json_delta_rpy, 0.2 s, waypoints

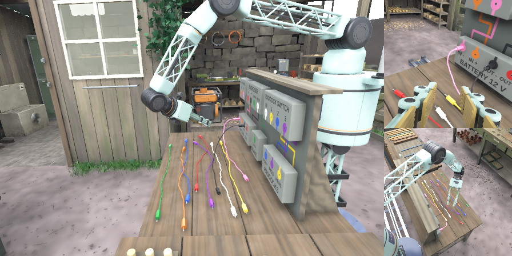R 724 33 156, -62 -60 -50, -70 71 2, 44. Camera 757 1141 494, 2 -95 -32, -100 -1 -4

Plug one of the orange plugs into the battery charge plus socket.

{"arm": {"position": {"x": 37.4, "y": 9.8, "z": -9.5}, "rotation": {"roll": -0.3, "pitch": -0.7, "yaw": 16.6}}}
